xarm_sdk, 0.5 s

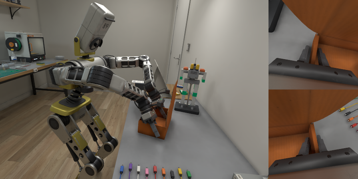R 553 -127 28, 58 -25 -77, -3 -96 29, 26. L 559 96 27, 58 -1 -81, -3 -100 -1, 30. Base. Camera 637 -804 488, -30 90 -33, 94 34 6
right.set_servo_cartesian([553.3, -126.6, 27.8, 159.6, -34.4, 10.3])
right.set_gripper_position(205)
left.set_servo_cartesian([558.9, 96.4, 26.7, -179.0, -35.4, -2.5])
left.set_gripper_position(232)
base.move(0.0, 0.0, 0.0)

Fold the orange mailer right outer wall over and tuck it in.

right.set_servo_cartesian([554.9, -133.8, 4.8, 161.3, -35.0, 9.5])
right.set_gripper_position(186)
left.set_servo_cartesian([560.8, 104.7, 14.6, -167.8, -35.8, -8.7])
left.set_gripper_position(289)
